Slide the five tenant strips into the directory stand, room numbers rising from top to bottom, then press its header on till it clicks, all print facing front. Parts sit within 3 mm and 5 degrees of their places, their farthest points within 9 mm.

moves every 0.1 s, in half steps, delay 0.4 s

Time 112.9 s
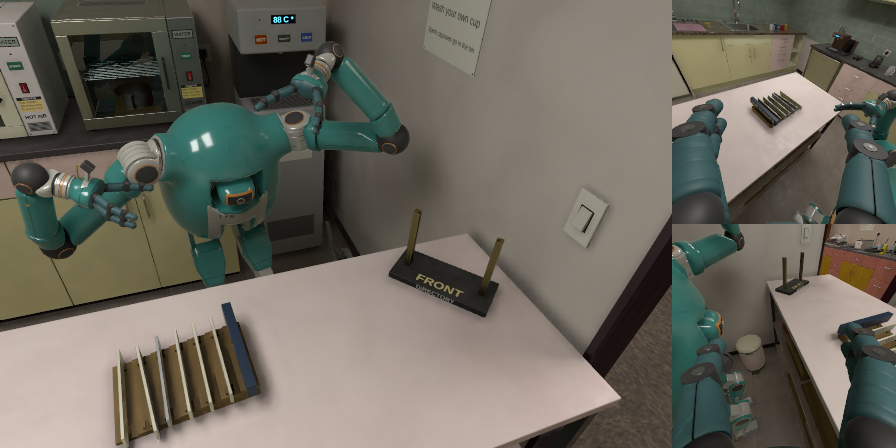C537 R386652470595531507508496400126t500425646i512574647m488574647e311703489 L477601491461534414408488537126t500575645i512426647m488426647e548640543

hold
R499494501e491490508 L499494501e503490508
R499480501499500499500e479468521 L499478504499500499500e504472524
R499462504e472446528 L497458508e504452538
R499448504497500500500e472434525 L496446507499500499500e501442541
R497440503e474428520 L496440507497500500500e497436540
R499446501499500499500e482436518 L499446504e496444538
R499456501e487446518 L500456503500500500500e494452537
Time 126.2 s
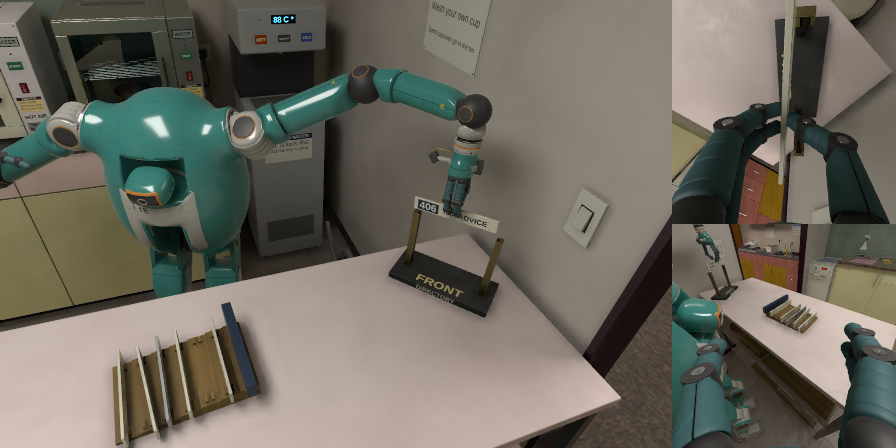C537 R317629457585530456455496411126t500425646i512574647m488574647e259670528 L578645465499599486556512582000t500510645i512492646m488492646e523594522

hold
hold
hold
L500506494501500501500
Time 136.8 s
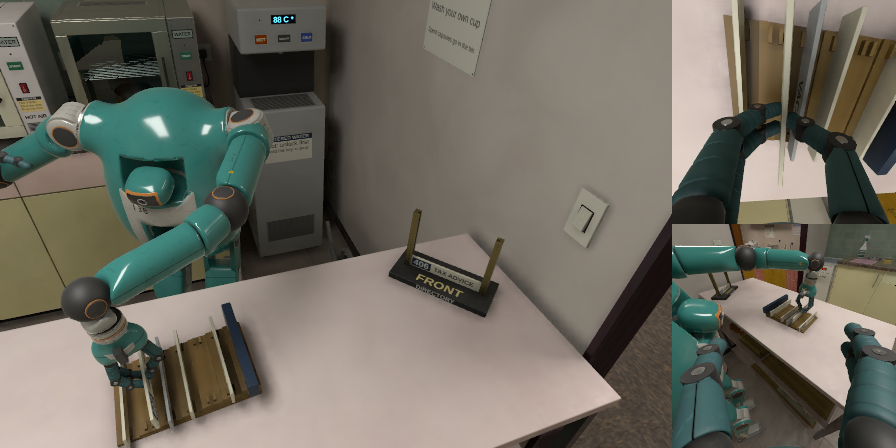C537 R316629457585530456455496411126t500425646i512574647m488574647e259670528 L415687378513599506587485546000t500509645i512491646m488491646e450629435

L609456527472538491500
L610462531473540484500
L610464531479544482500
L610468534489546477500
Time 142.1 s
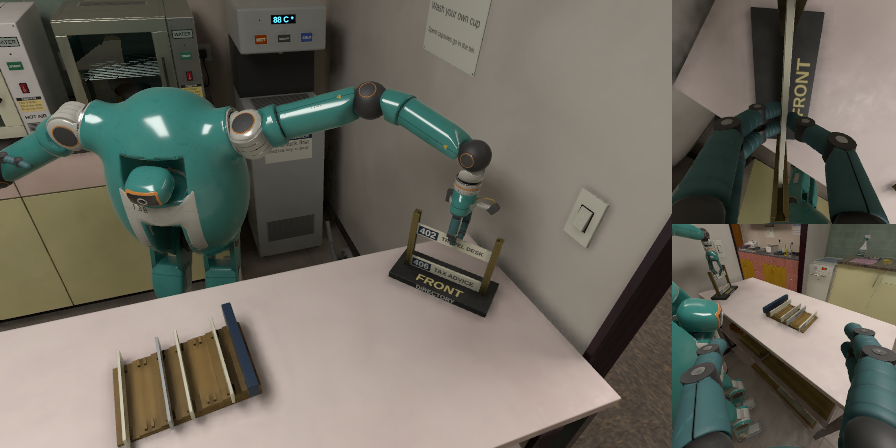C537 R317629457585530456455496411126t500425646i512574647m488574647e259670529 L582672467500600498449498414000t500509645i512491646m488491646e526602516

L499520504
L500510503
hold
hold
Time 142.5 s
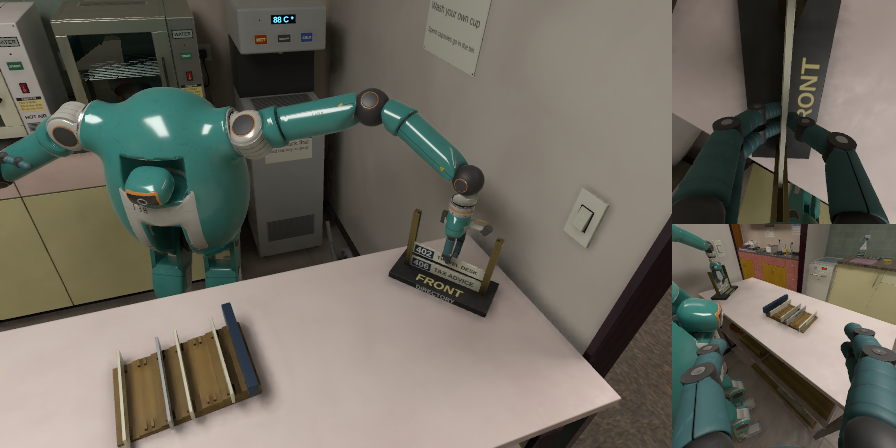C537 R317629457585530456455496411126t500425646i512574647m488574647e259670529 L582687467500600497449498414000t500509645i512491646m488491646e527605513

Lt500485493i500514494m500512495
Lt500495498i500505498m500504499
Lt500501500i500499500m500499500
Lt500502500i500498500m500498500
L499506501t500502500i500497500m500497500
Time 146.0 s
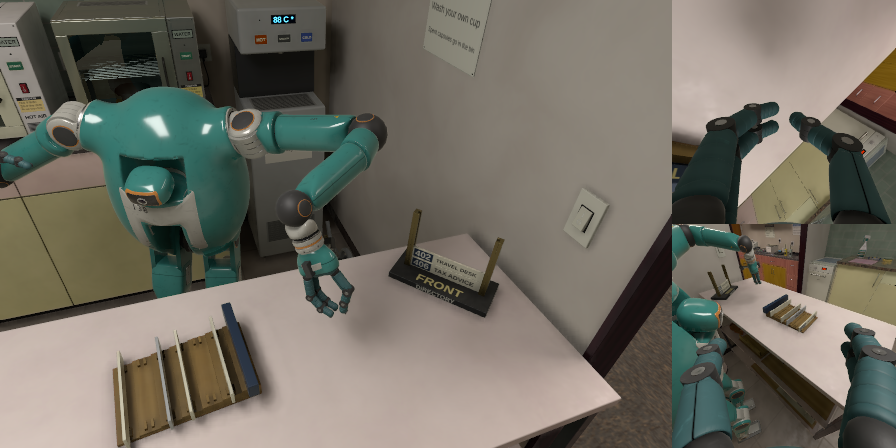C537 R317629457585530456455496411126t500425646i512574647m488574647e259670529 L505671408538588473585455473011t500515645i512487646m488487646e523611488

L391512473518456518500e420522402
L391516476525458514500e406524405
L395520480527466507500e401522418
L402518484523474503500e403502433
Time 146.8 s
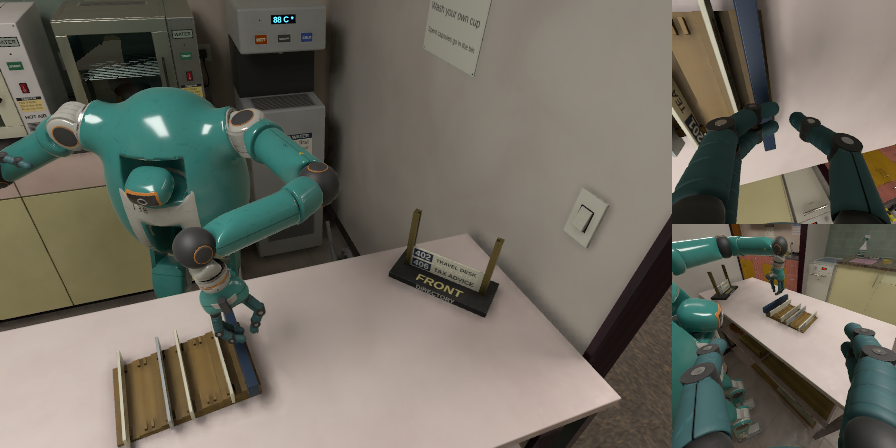C537 R317629457585530456455496411126t500425646i512574647m488574647e259670529 L459677396528596506590472533011t500515645i512487646m488487646e495623450

L492508500500498500500
hold
hold
hold
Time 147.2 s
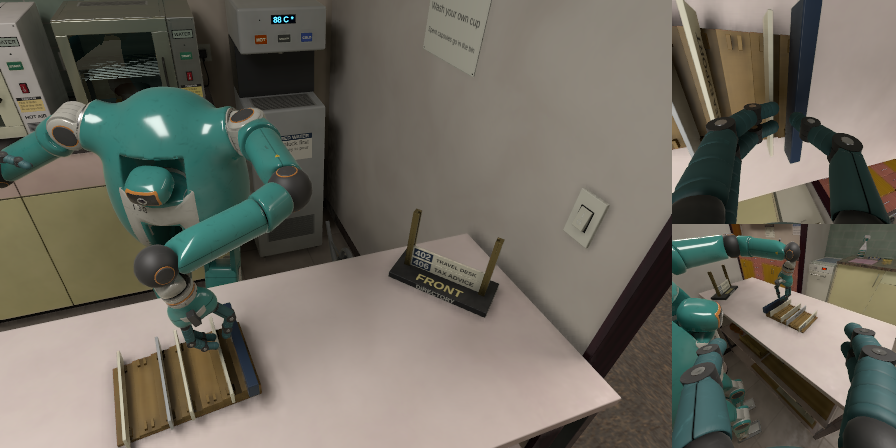C537 R316629457585530456455496411126t500425646i512574647m488574647e259670529 L446681395528595513586469540011t500515645i512487646m488487646e481621442

hold
L500508500499500501500
L500516500497500506500
L501528499497500506500
L501534499496500504500
L500538500
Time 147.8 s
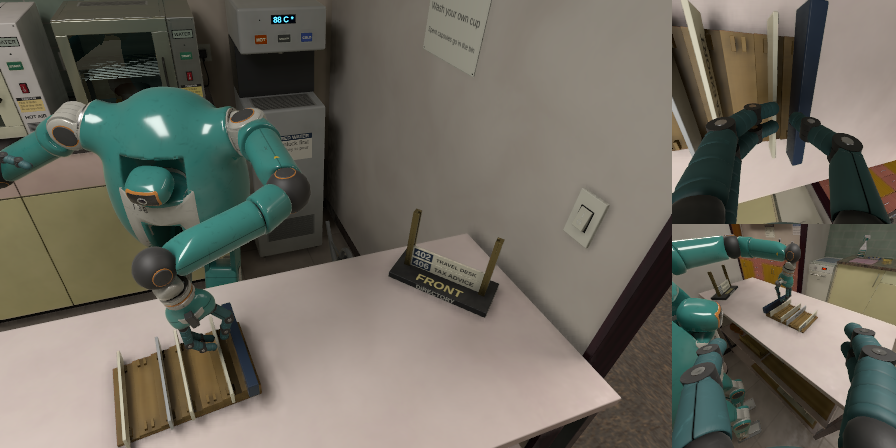C537 R316629457585530456455496411126t500425646i512574647m488574647e259670529 L446682395528595513586469540011t500515645i512487646m488487646e480622442

L500534500
L500528500
L500520500
L500510500
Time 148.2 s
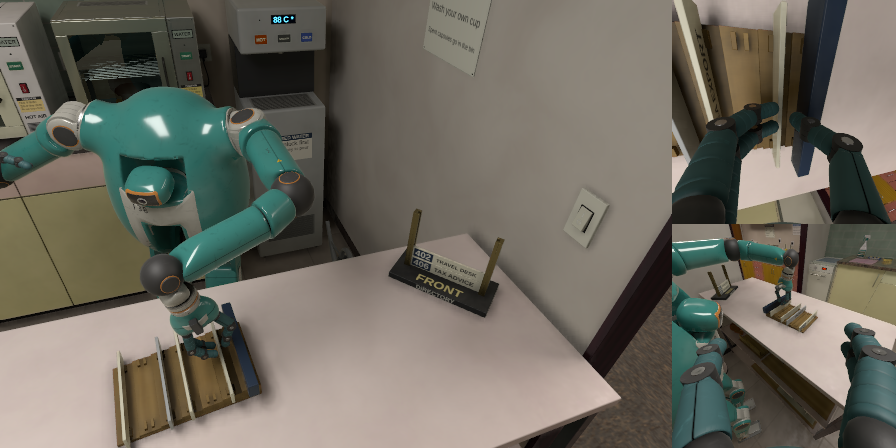C537 R317629457585530456455496411126t500425646i512574647m488574647e259670529 L446688395525596511587473541011t500515645i512487646m488487646e482625442

hold
hold
Lt500496500i500503500m500503500
Lt500495500i500504500
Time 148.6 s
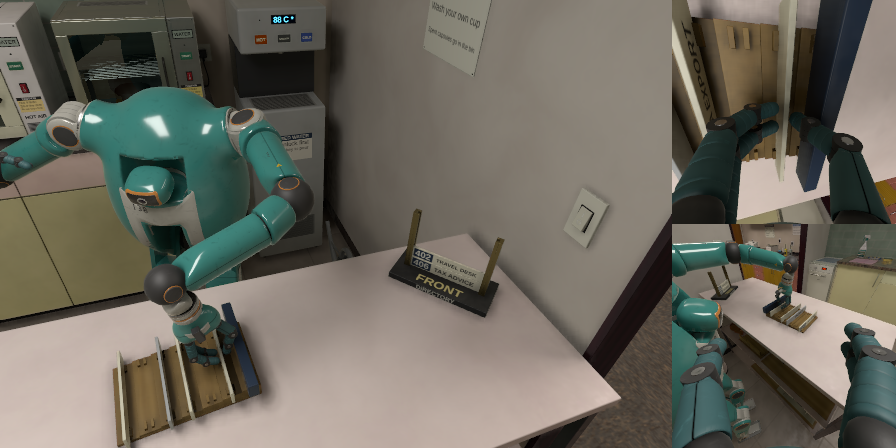C537 R316629457585530456455496411126t500425646i512574647m488574647e259670529 L446693395525596511587473541011t500515645i512487646m488487646e482628442

Lm500504500
Li500504500m500504500
Lt500496498i500503499m500502499
Lt500487494i500509496m500508496
Lt500479489i500515493m500514493
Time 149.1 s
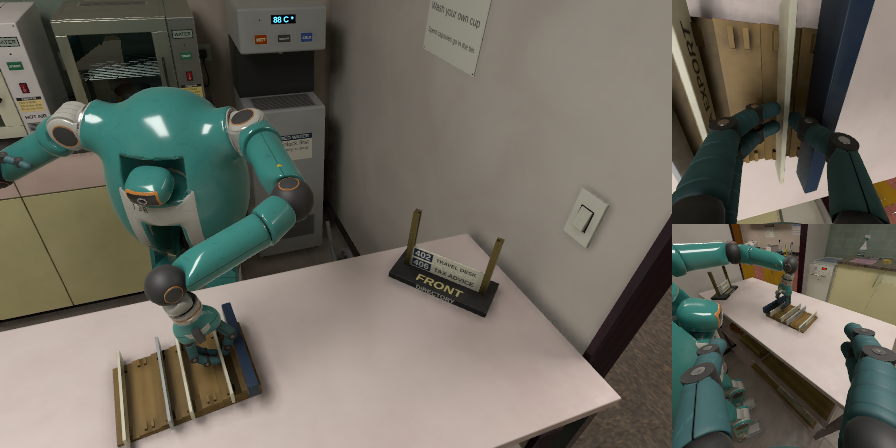C537 R317629457585530456455496411126t500425646i512574647m488574647e259670529 L446694395525596511587473541005t500511645i512489646m488489646e482628442

Lt500479488i500517492m500516492
Lt500480489m500517493
L501490501i500518491m500517492
L501478501
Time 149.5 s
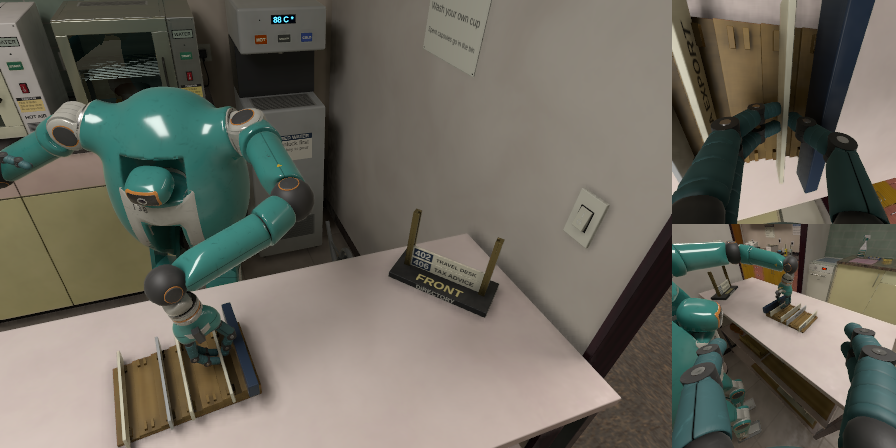C537 R316629457585530456455496411126t500425646i512574647m488574647e259670529 L446694395525596511587473541002t500509645i512490646m488490646e482628442

L500458500
L503442500
L527426501499506501500
L557422506497516503500
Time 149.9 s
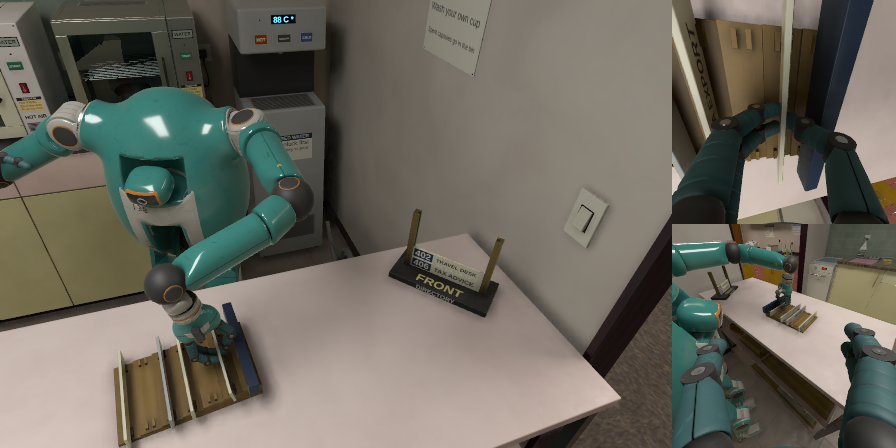C537 R316629457585530456455496411126t500425646i512574647m488574647e259670529 L446692395525596511587473541001t500508644i512490646m488490646e482628442

L586430513489526503500
L602442517479532499500
L607452523473540493500
L607460526473546487500
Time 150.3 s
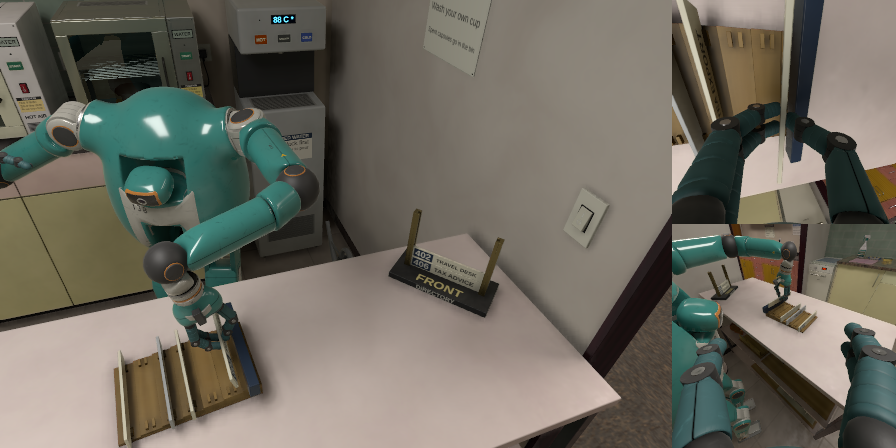C537 R316629457585530456455496411126t500425646i512574647m488574647e259670529 L450679395525597509589474538001t500508644i512490646m488490646e485622444

L605466529480548480500
L603470530487550476500
L602472531500552475500
L602474534513554473500
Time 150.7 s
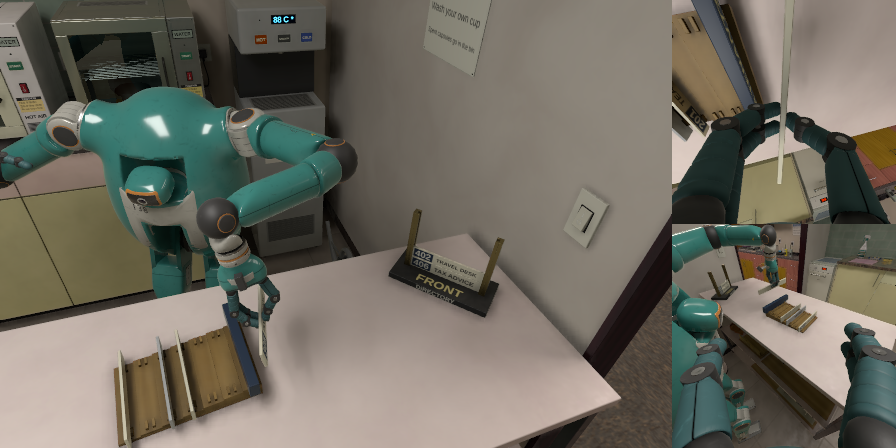C537 R317629457585530456455496411126t500425646i512574647m488574647e259670529 L472666399527595486595475517001t500508644i512490646m488490646e505613459

L599476534520556475500
L596478537524556476500
L595478541524556476500
L593480543524556476500
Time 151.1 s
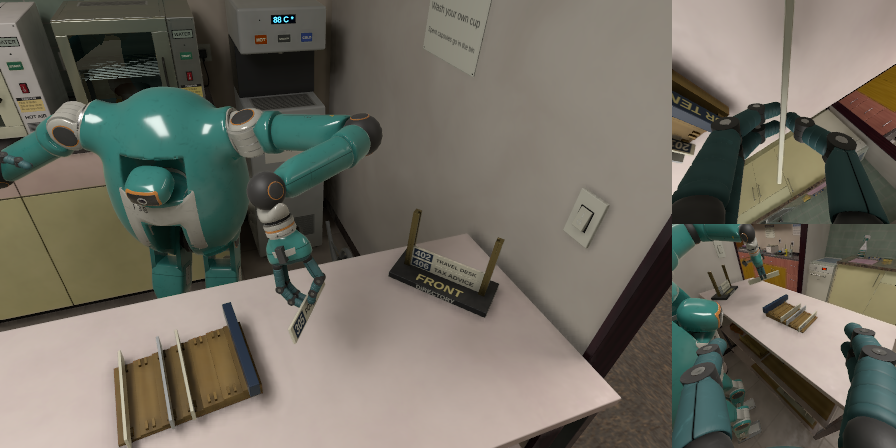C537 R317629457585530456455496411126t500425646i512574647m488574647e259670529 L495660406534588469590459483001t500508644i512490646m488490646e519608481

L592480547526556475500
L590482548527556476500
L589482553528556477500t500482490
L589484555527556479500e497488571
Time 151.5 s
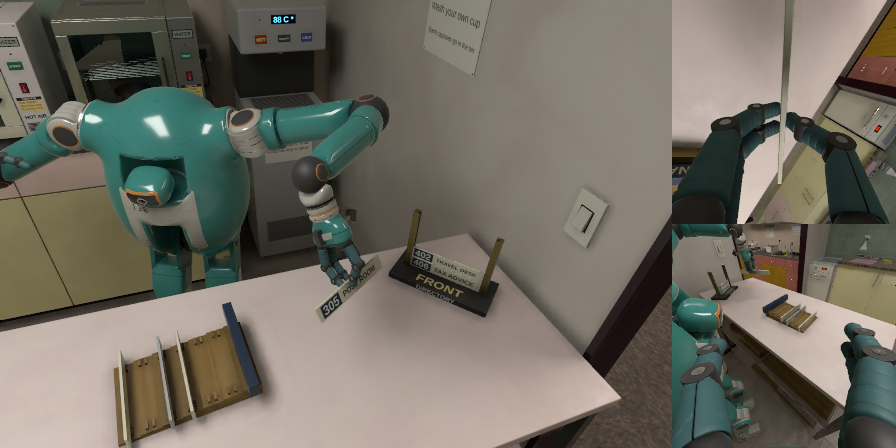C537 R316629457585530456455496411126t500425646i512574647m488574647e259670529 L516655414537587468565451441000t500508644i512490646m488490646e524604499

L590484560528556480500e496492569
L589486564528554483500
L589486567531552492500
L589488570537550503500
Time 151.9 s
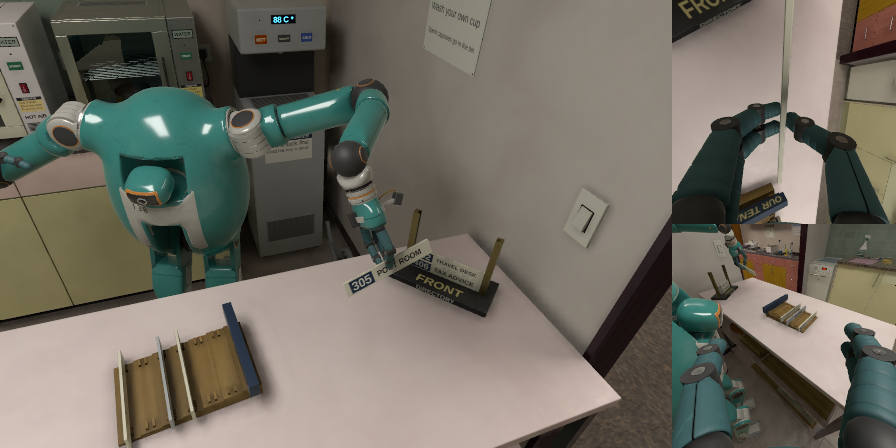C537 R316629457585530456455496411126t500425646i512574647m488574647e259670529 L536651426539587470526458413000t500508644i512490646m488490646e525600515

L587488571538546513500
L587490574535542521500
L582492574528538526500
L575494572521532527500
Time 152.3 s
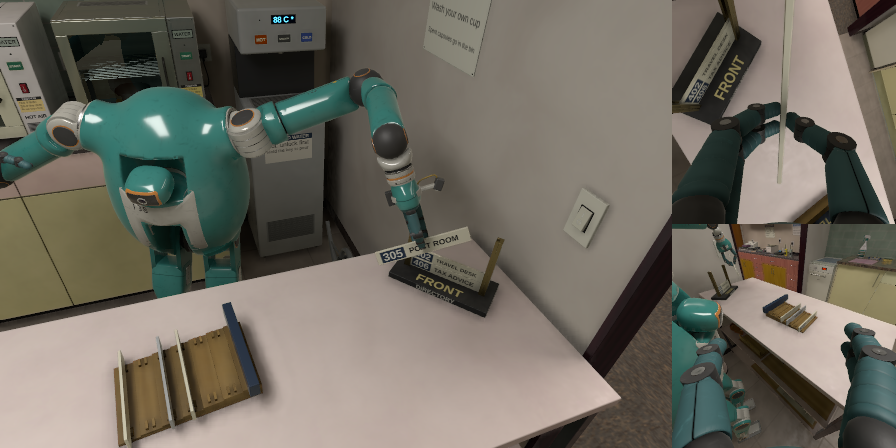C537 R316629457585530456455496411126t500425646i512574647m488574647e259670529 L555648440535590475486478403000t500508644i512490646m488490646e524598528

L563498564514524520500
L549502552508518511500
L532502535504512504500
L520502523
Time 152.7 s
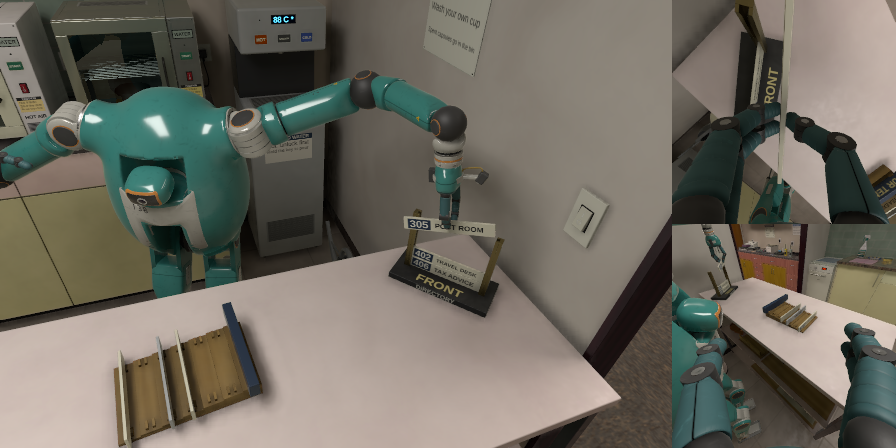C537 R317629457585530456455496411126t500425646i512574647m488574647e259670529 L573647457512599489459495409000t500508644i512490646m488490646e524598526

L508502511501502499500t500483491i500519491m500518491
hold
hold
hold
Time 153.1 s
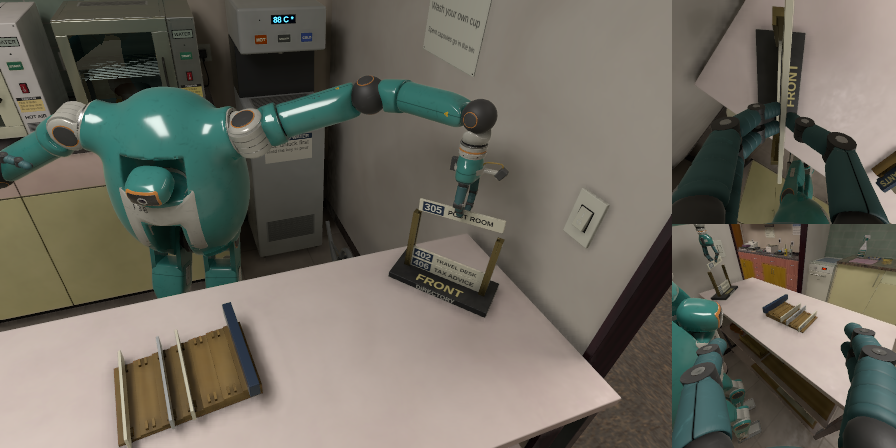C537 R317629457585530456455496411126t500425646i512574647m488574647e259670529 L581647467503600493448495414000t500508644i512490646m488490646e525600520

hold
L501502499
L500504497504498499500
L499506496507498499500
L500508494
L500512497503500500500
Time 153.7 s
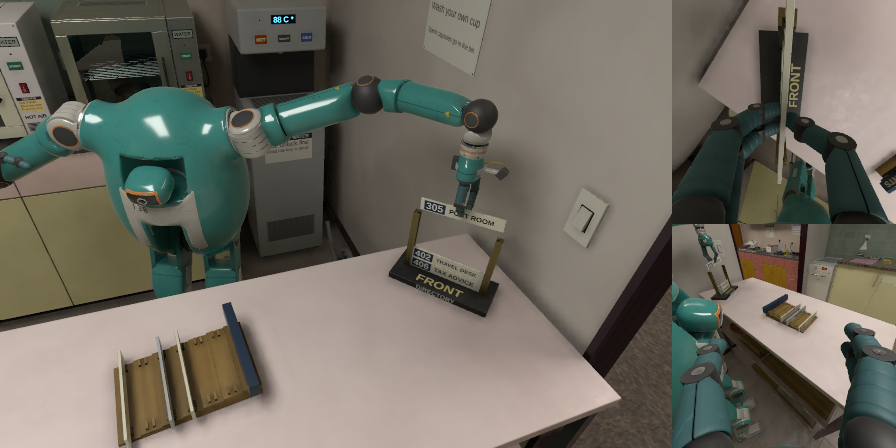C537 R317629457585530456455496411126t500425646i512574647m488574647e259670529 L582647467503600493448496415000t500508644i512491646m488490646e525599521

L499516501
L496516504
L494512506
L496514504
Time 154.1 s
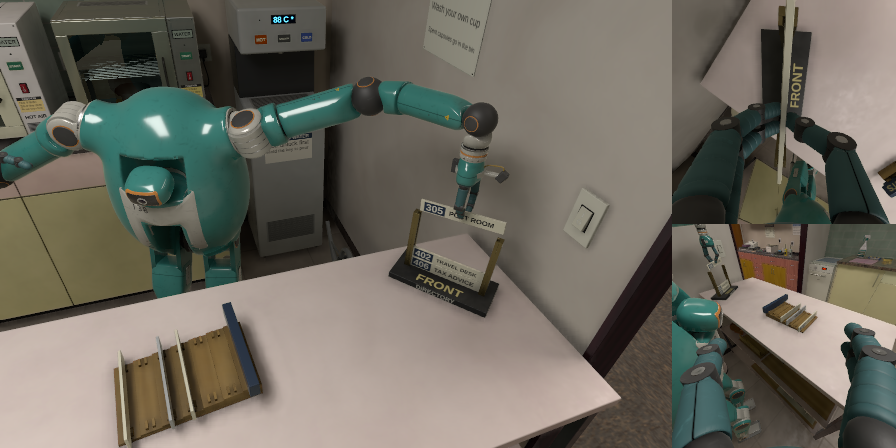C537 R316629457585530456455496411126t500425646i512574647m488574647e259670529 L582649467504600496449499414000t500508644i512491646m488490646e525600519

L500518500500500503500
L503524497504500507500
L504530496506500509500
L503542497503500506500
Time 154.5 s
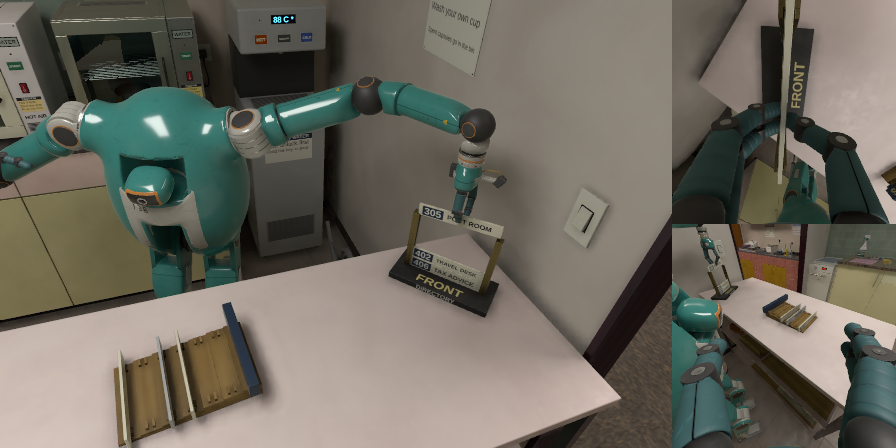C537 R317629457585530456455496411126t500425646i512574647m488574647e259670529 L582652467504600497449500414000t500508644i512491646m488490646e525600520

L501556501
L500570503
L500578503
L500570500
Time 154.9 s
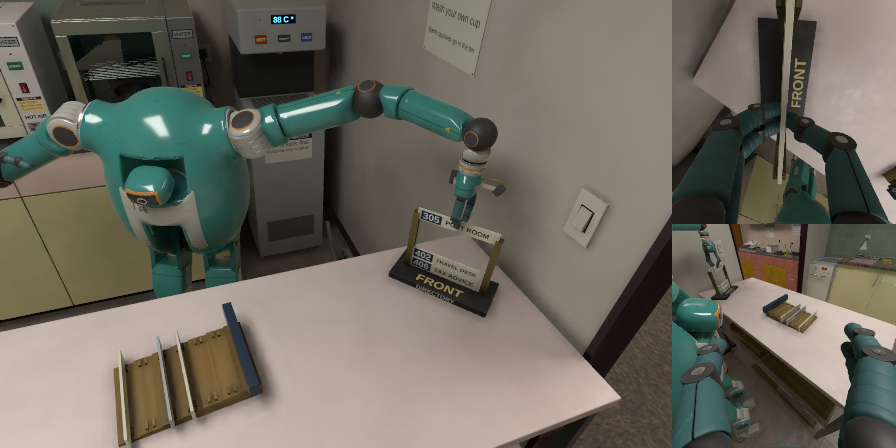C537 R317629457585530456455496411126t500425646i512574647m488574647e259670529 L582657467500600499449499414000t500508644i512491646m488490646e526601516

L500554500
L500534503500500500500
L500518503t500483492i500519490m500518491
L501508501
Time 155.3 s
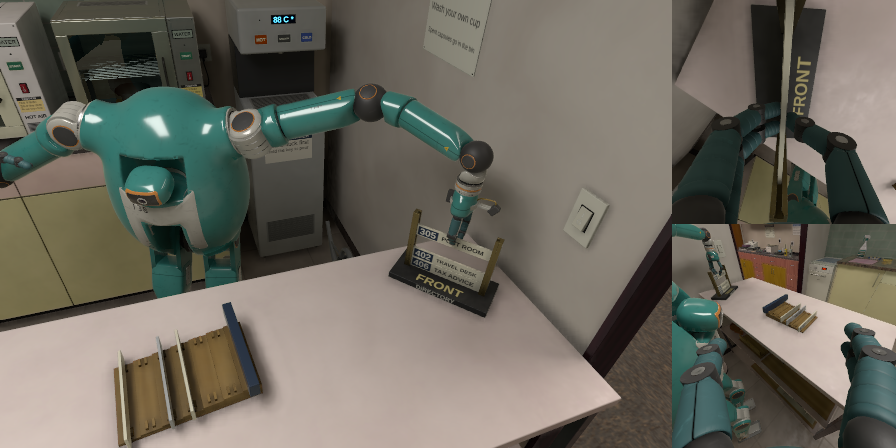C537 R316629457585530456455496411126t500425646i512574647m488574647e259670529 L582672467499600499449499414000t500508644i512491646m488490646e526603515

L500504500
hold
hold
R501498501 L500502500t500491497i500510496m500509496
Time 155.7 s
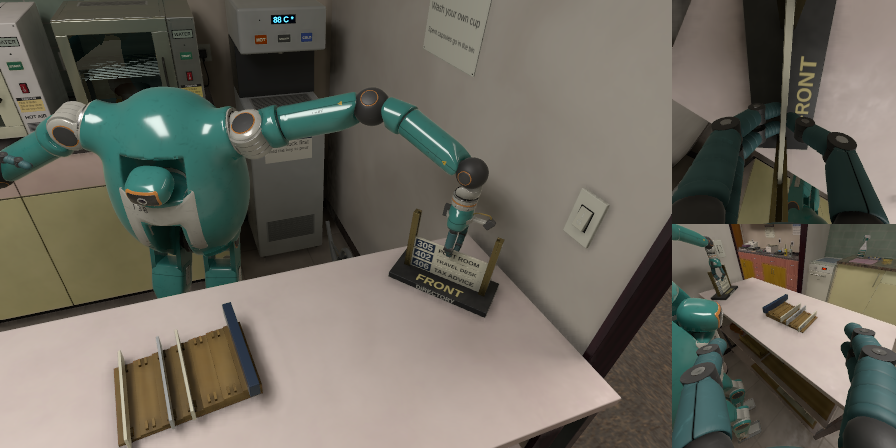C537 R316629457585530456455496411126t500425646i512574647m488574647e259670529 L582680467499600500449499414000t500508644i512491646m488491646e527604513

Lt500499500i500501500m500501500
Lt500501500i500499500m500499500
Lt500502500i500497500m500497500
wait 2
Lt500500499m500500499
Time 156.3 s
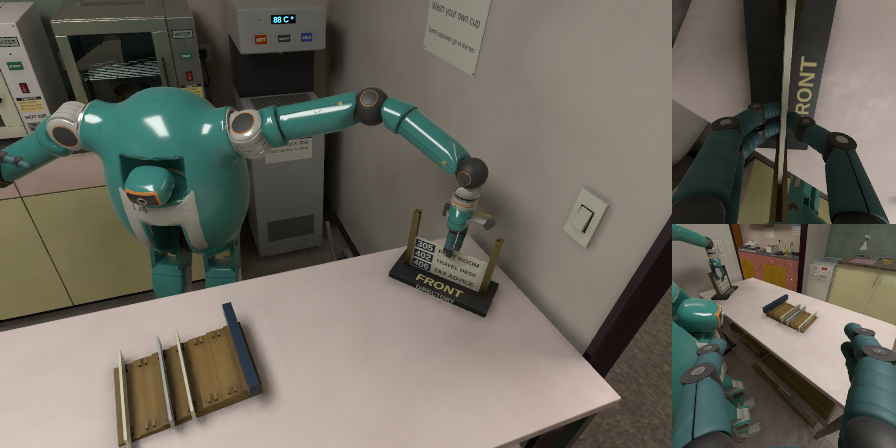C537 R316629458585530456455497411126t500425646i512574647m488574647e259670529 L582680467499600500449499414002t500510645i512490646m488490646e527604513

Lm500501500
L500494500
L500486500
L497474494
L487462484
L469458463499502496500
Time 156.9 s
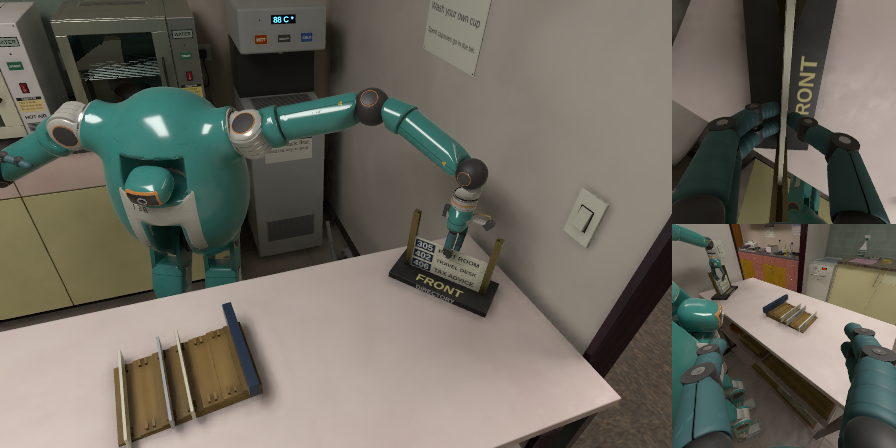C537 R317629458585530456455496411126t500425646i512574647m488574647e259670529 L582680467499600500449499414006t500511644i512488646m488488645e527604513

L448464442497504492500t500501501m500499500
L431474425492506486500t500502501
L420482416487508479500t500503501i500499500
L413488415482508476500m500499500
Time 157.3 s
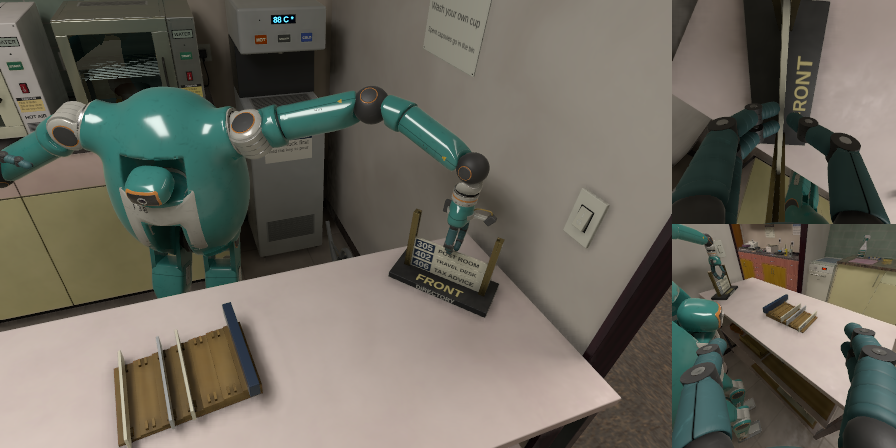C537 R317629458585530456455496411126t500425646i512574647m488574647e259670529 L581675465499600500449499414006t500511644i512487646m488488646e526603514

L408494416477508474500
L405498419477510477500
L403502422477512480500
L401504423480512486500
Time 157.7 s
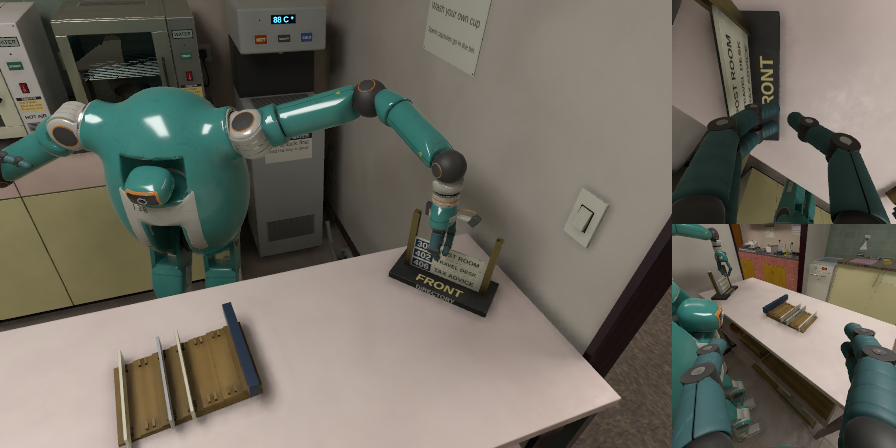C537 R317629457585530456455496411126t500425646i512574647m488574647e259670529 L567669450510599494445501416008t500513645i512487646m488487646e525600518

L400506425487512493500
L400508425492512500500
L400508428494512503500
L398508435497514503500
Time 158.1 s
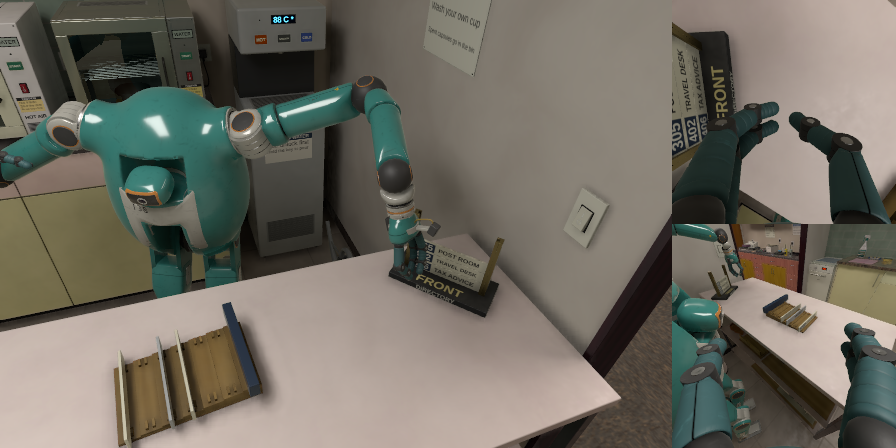C537 R317629458585530456455496411126t500425646i512574647m488574647e259670529 L548668432528593477439499421010t500514645i512486646m488487646e525599518

L396510437499514504500e492520426
L394510439499514504500
L393510440497514503500
L391516445499514504500
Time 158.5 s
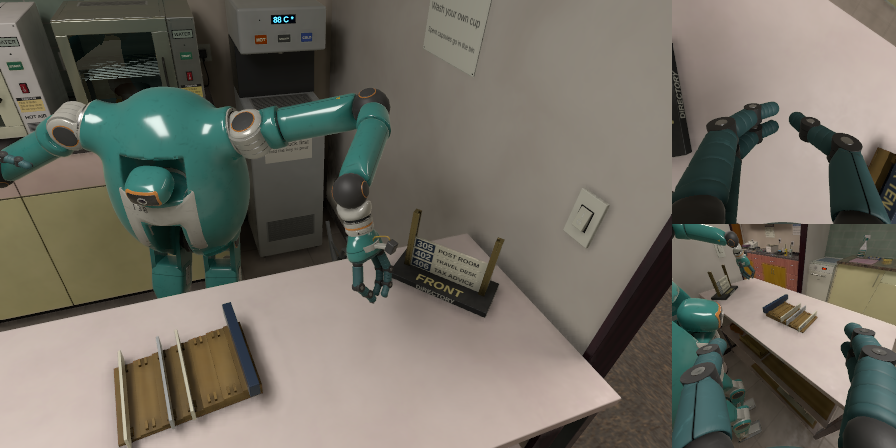C537 R317629457585530456455496411126t500425646i512574647m488574647e259670529 L526669415528591468433495426010t500514645i512486646m488487646e526604506

L390514449499514504500
L390514452499514504500
L388514456500514506500e459518425
L386516459500514506500e452516426
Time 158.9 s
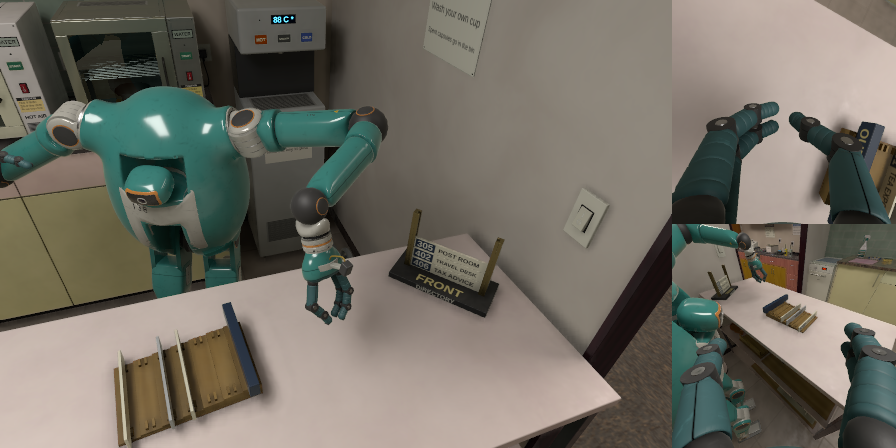C537 R317629458585530456455496411126t500425646i512574647m488574647e259670529 L503671402522591464425492434010t500514645i512486646m488487646e523609489

L384518460500512506500
R500498500 L384514463506512506500
L386520467514512506500
L383520467521510504500
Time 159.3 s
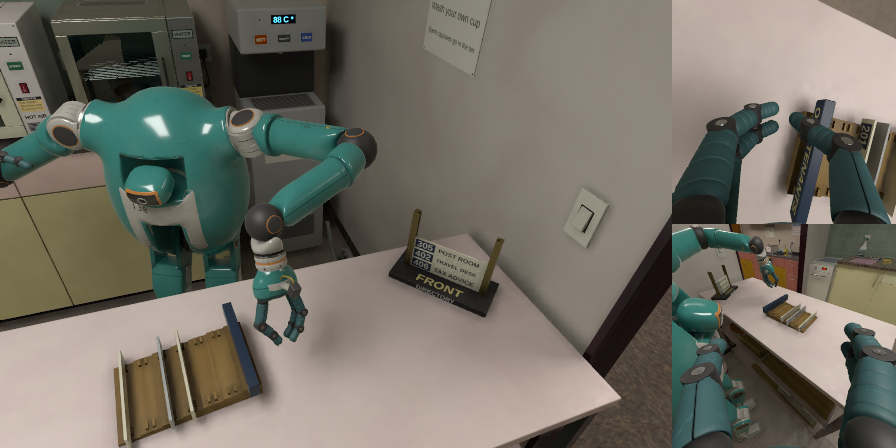C537 R317629458585530456455496411126t500425646i512574647m488574647e259670529 L478674391515591462419489442010t500514645i512486646m488487646e515614471

L383518470528508503500
L384520474531508500500
L387522477531508497500
L390524480530508496500
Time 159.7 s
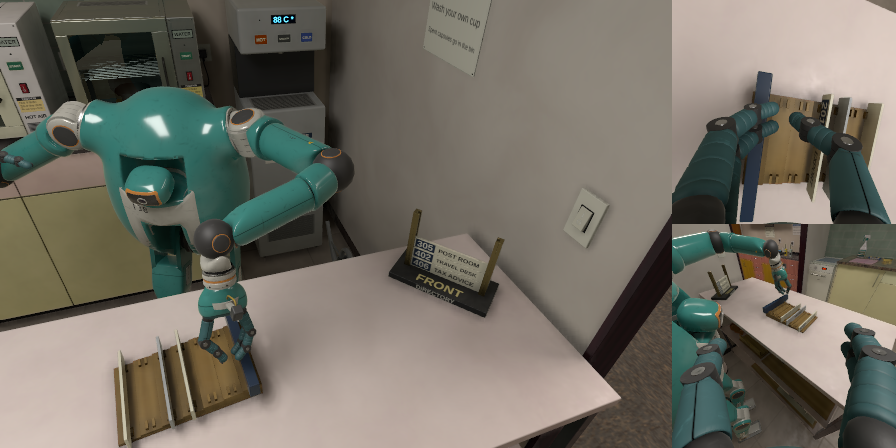C537 R317629458585530456455496411126t500425646i512574647m488574647e259670529 L453678382508594466414489449010t500514645i512486646m488487646e501619455

L395522483524506496500
L407522486516504496500
L424520491508502497500
L445518496504500499500
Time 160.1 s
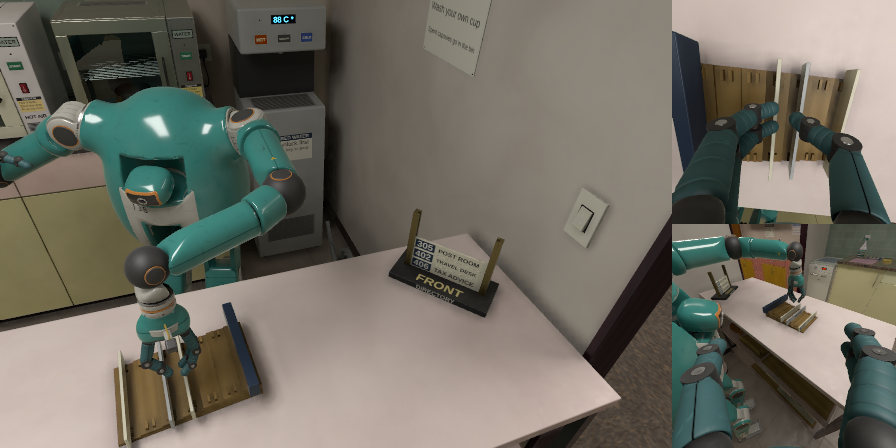C537 R317629457584530456455496411126t500425646i512574647m488574647e259670529 L427683377505599488411499453010t500514645i512486646m488487646e474623439

L467512496501500499500
L483508497
hold
L499502499
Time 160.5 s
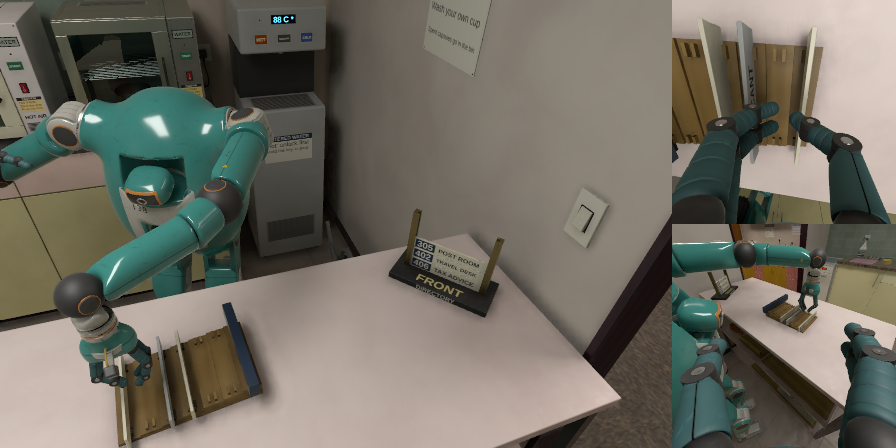C537 R316629457585530456455496411126t500425646i512574647m488574647e259670529 L406687375508600503410508458010t500514645i512486646m488487646e443627435

hold
hold
hold
hold
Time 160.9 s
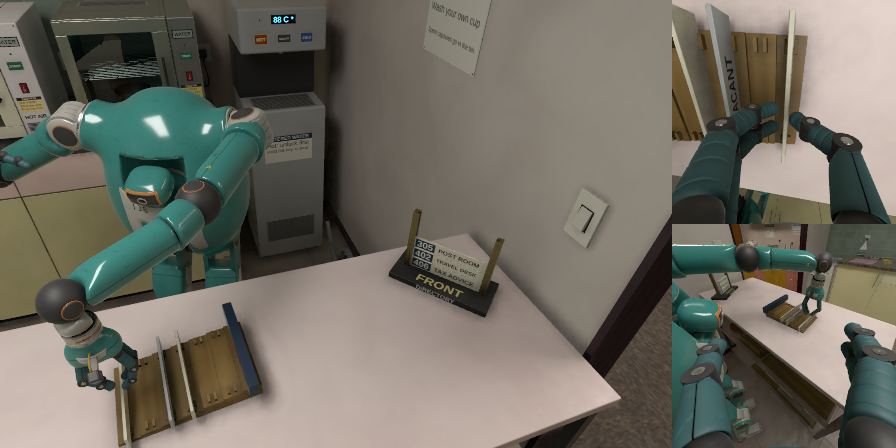C537 R317629457585530456455496411126t500425646i512574647m488574647e259670529 L401689374508600504410509458010t500514645i512486646m488487646e435628437

hold
L501502499
L501504499
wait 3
L499508501
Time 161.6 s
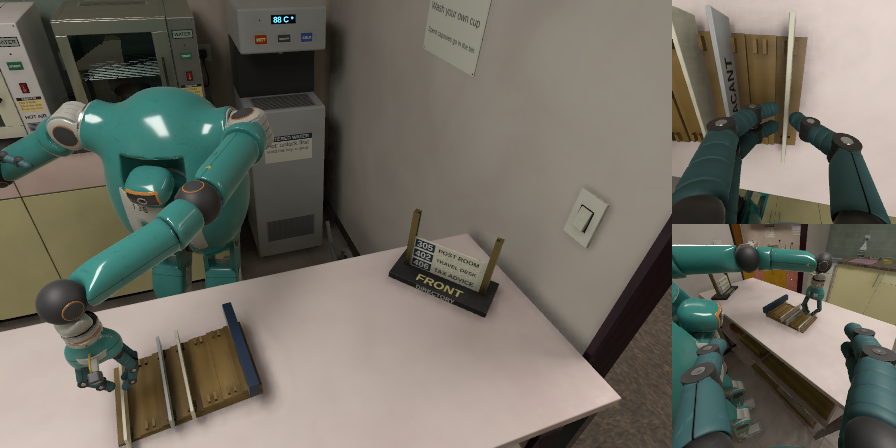C537 R317629457585530456455496411126t500425646i512574647m488574647e259670529 L402690374508600503410509458010t500514645i512486646m488487646e434628437

L499520504500500503500
L499532504
L500536503501500501500
L499532501
L500522500
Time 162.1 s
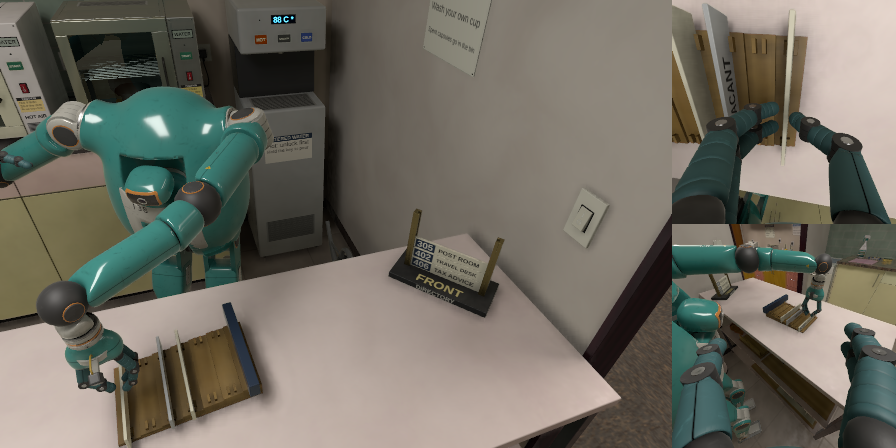C537 R317629458585530456455496411126t500425646i512574647m488574647e259670529 L401691374508600503410509458010t500514645i512486646m488487646e434629437

L500512500
hold
hold
hold
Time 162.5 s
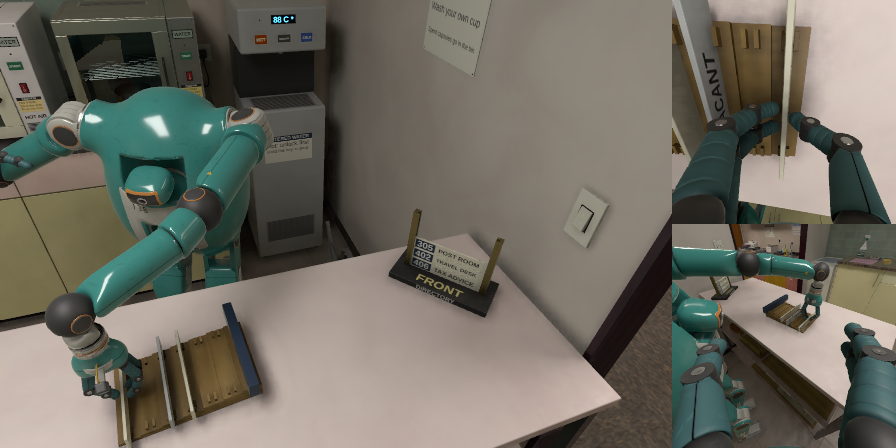C537 R316629457585530456455496411126t500425646i512574647m488574647e259670529 L401698375507600504410508458010t500514645i512486646m488487646e434633437

Lt500496500i500505500m500504500
hold
Lt500495500i500505500m500504500
Lt500498500i500505500m500504500
Lt500499500i500501500m500500501
Lt500491496i500507497m500506498
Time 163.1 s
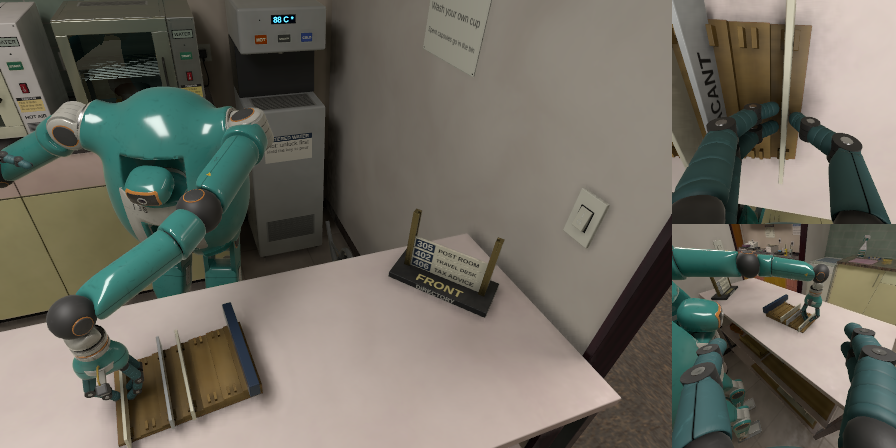C537 R317629457585530456455496411126t500425646i512574647m488574647e259670529 L401699375507600504410508458009t500513645i512487647m488487646e434634437

Lt500482491i500513494m500512494
Lt500477487i500518491m500517491
L500494500
L500486500i500518491m500517492
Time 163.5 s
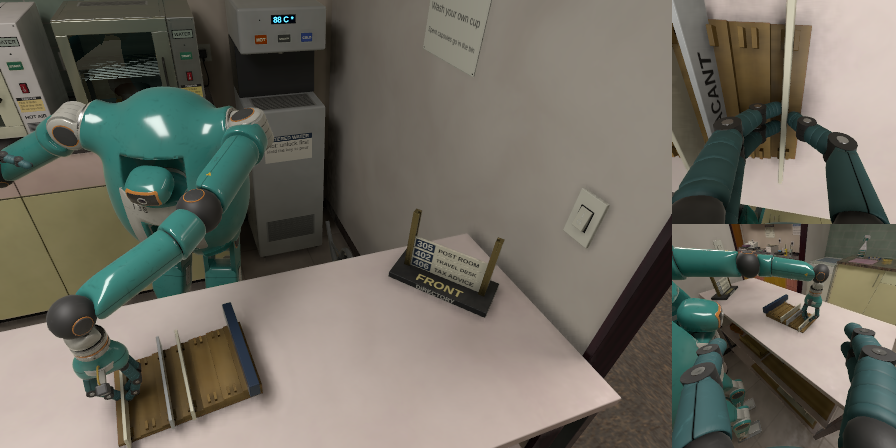C537 R317629457585530456455496411126t500425646i512574647m488574647e259670529 L401699375507600504410508458004t500511646i512491647m488490647e434633437

L503470500
L506452500
L527438501499500501500
L559436509496498501500
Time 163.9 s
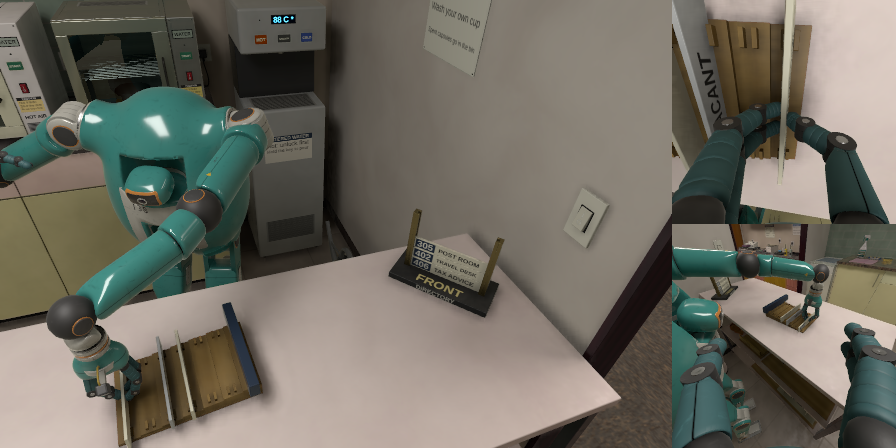C537 R317629457585530456455496411126t500425646i512574647m488574647e259670529 L401699375507600504410508458000t500509645i512492647m488492646e434633437

L586442513490496501500
L596452517484494504500
L602458520479494504500
L609460524472492503500
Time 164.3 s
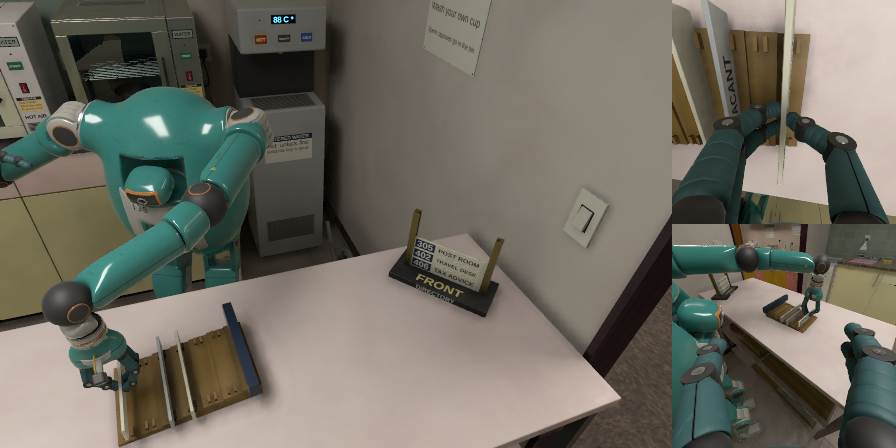C537 R316629457585530456455496411126t500425646i512574647m488574647e259670529 L404689375507600503410507458000t500509645i512492646m488492646e440628436

L613462529470492501500
L617466533470492499500
L616468534472490497500
L614468536477488494500
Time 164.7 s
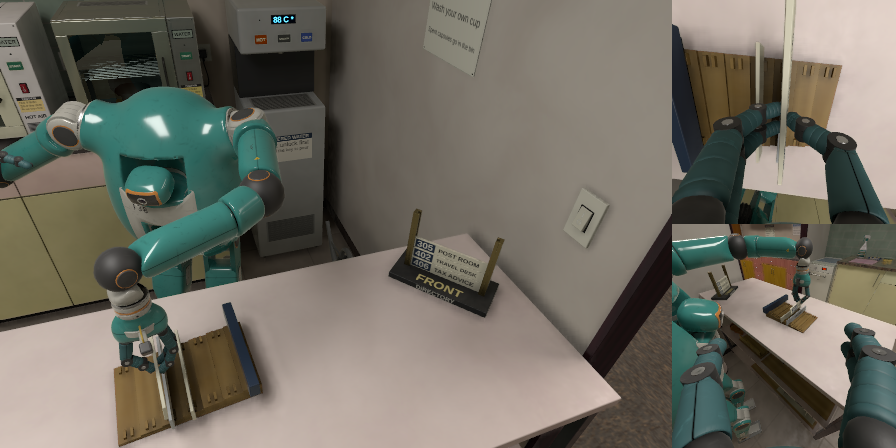C537 R317629457585530456455496411126t500425646i512574647m488574647e259670529 L424678378505599491411500454000t500509645i512492646m488492646e471621439

L614470536486488491500
L616472537494486491500
L616472540500486492500
L613472543503486492500
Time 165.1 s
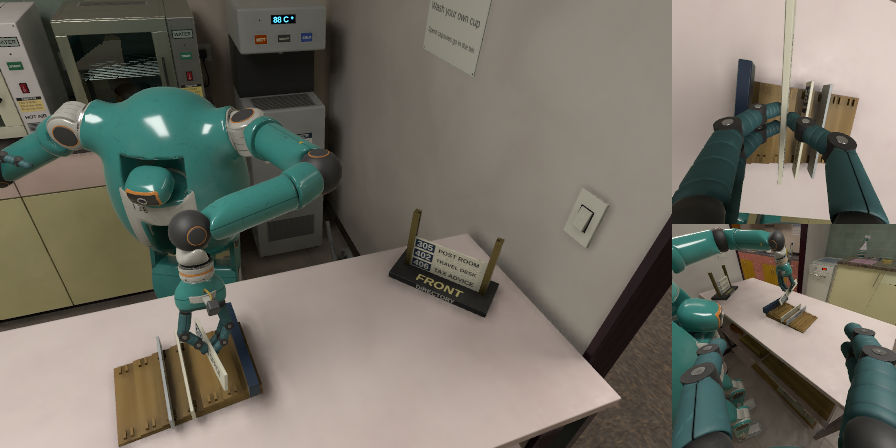C537 R317629457585530456455496411126t500425646i512574647m488574647e259670529 L450670384508595468415489448000t500509645i512492646m488492646e499615454

L613474546503484492500e539474574
L613474548501484493500e535474578
L612476553501484493500e531478579
L612476555503484492500
